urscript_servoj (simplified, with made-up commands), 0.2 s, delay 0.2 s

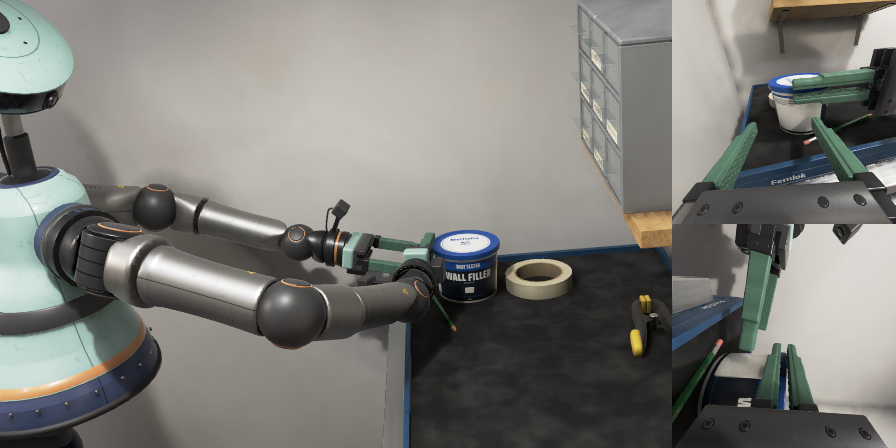R joints 66 73 -88 90 41 26 129, 590 -309 940, 81 58 -1, 1 0 100, 9. L joints 74 -15 -99 44 135 7 128, 601 -276 896, 57 -80 -17, -81 -58 0, 80. Torso joints 262. Camera -480 -1430 1580, 57 74 -35, 75 -65 -12
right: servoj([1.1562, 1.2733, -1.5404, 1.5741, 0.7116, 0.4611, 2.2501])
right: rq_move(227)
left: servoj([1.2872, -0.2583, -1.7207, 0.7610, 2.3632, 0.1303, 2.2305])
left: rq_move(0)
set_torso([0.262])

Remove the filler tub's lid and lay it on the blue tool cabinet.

right: servoj([1.1750, 1.1677, -1.5280, 1.5684, 0.8231, 0.3688, 2.1236])
right: rq_move(254)
left: servoj([1.2932, -0.2552, -1.7284, 0.7688, 2.3725, 0.1352, 2.2310])
